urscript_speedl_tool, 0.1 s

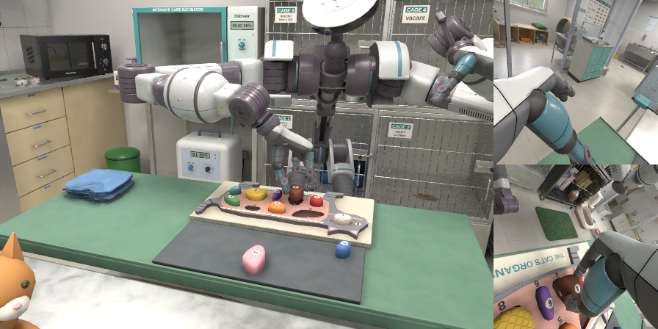R 135 409 991, 10 95 -30, 96 -1 28, 21, tips 21 28 153, 23 84 155, 9 56 78. L 498 162 892, -49 66 -57, -73 5 69, 119, tips 21 13 152, 30 -130 154, 6 -130 154. Camera 473, 0 33 94, 100 0 0

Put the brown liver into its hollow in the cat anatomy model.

speedl(in_tool([0.005, 0.000, 0.015, 0.06, -0.03, 0.07]), a=5) # right
rq_move(241) # right
set_thumb([0.000, 0.000, 0.000]) # right
set_index([0.000, 0.000, 0.000]) # right
set_middle([0.000, 0.000, 0.000]) # right
speedl(in_tool([0.000, 0.000, 0.000, 0.00, 0.00, 0.00]), a=5) # left
rq_move(0) # left
set_thumb([0.000, 0.000, 0.000]) # left
set_index([0.000, 0.000, 0.000]) # left
set_middle([0.000, 0.000, 0.000]) # left
